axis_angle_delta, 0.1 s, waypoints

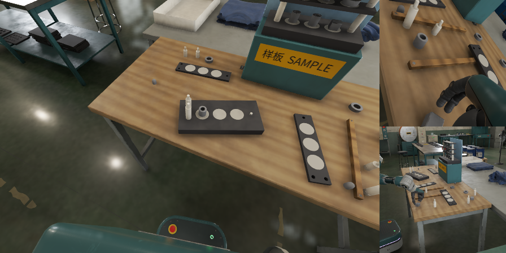R 216 -711 38, -1 1 -100, 89 45 -1, 43, tips 15 18 124, 24 76 125, 6 75 125, -10 40 66, -22 39 59. Base. Camera 120 5 505, 54 10 -83, 17 -99 -1

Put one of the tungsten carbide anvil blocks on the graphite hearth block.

position: 0.0 -0.2 -1.8; rotation: -0.98 0.05 -0.20 0.4; gripper: 4.3; thumb: 0.0 0.1 0.0; index: 0.0 -0.1 0.0; ring: 0.0 0.0 -0.2; little: 0.0 0.0 0.0
base: 0.0 0.0 0.0
